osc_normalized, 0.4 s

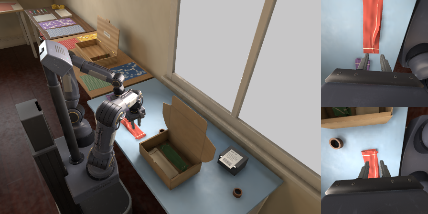R 334 -89 105, 2 0 -100, -100 -1 -2, 31. L 331 95 105, 2 0 -100, -100 -2 -2, 33. Base. Camera -150 -978 1070, 46 62 -63, 82 -57 3

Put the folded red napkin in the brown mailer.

[0.009, 0.046, -0.283, -0.002, -0.062, 0.041, 0.44, -0.017, 0.021, -0.283, -0.008, -0.045, 0.032, 0.33, 0.000, 0.000, 0.000]
